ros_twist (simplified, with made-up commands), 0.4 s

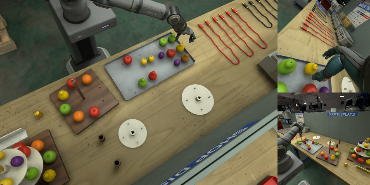R 473 445 99, 0 0 -100, 46 89 0, 64, tips 13 1 105, 17 78 106, 3 77 105. Base. Camera 890 -145 909, -30 24 -92, 51 86 6

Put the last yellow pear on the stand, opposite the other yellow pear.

twist: {linear: {x: -0.001, y: 0.001, z: -0.123}, angular: {x: 0.00, y: 0.00, z: 0.00}}
gripper: {position: 0.064}
thumb: {thumb_x: 0.000, thumb_y: 0.000, thumb_z: 0.000}
index: {index_x: 0.000, index_y: 0.000, index_z: 0.000}
middle: {middle_x: 0.000, middle_y: 0.000, middle_z: 0.000}
cmd_vel: {linear: {x: 0.000, y: 0.000}, angular: {z: 0.000}}
